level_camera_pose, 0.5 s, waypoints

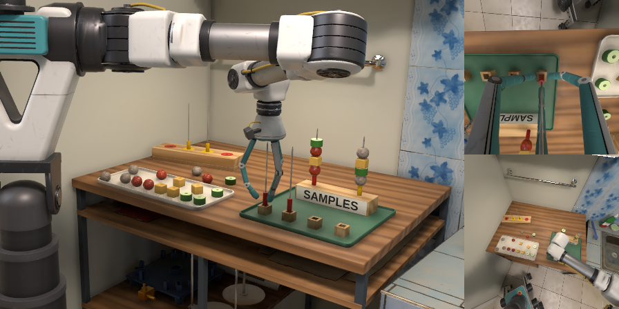R 93 448 1307, 0 100 0, -40 0 92, 31, tips 0 -22 199, 19 11 199, -19 11 200. Base. Camera 501, 1 26 97, 100 -2 0
R523612577500600500460500592031t500500500i500500500m500500500 B500500500

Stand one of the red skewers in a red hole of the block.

R523612577500600500460500592006t500511500i490495500m510494500
